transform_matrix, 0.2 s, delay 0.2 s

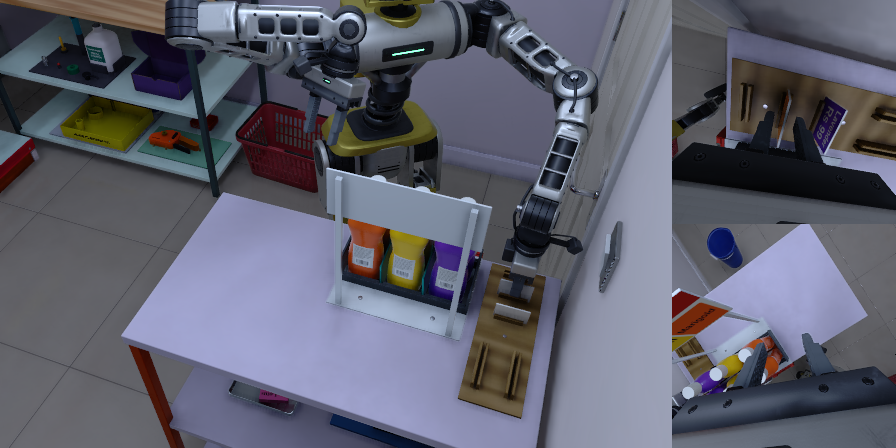R 298 -252 341, 19 -32 -93, -85 -53 1, 50. L 550 100 46, 0 0 -100, 79 -61 0, 28. Base. Camera 1253 -517 1103, -67 21 -72, 30 96 0
right matrix: 0.493 -0.849 0.189 0.298 -0.786 -0.528 -0.322 -0.252 0.374 0.010 -0.927 0.341; gripper: 0.050
left matrix: 0.608 0.794 -0.001 0.550 0.794 -0.608 0.001 0.100 0.000 -0.002 -1.000 0.046; gripper: 0.028
base: 0.000 0.000 0.000

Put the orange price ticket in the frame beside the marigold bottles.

left gripper: 0.000
